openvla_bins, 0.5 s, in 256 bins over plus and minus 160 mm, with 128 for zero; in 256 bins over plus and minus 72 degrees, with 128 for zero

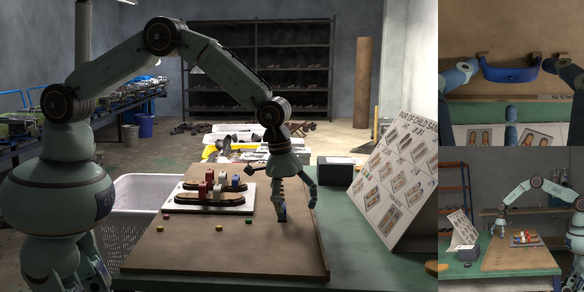R 187 159 1158, 19 96 18, 58 -26 77, 89, tips 0 -52 147, 45 26 147, -45 26 146. Base. Camera 1299, -1 -98 -21

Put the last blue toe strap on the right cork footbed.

128 128 128 128 128 128 130 128 135 128 120 123 128 136 123 128 128 128 128
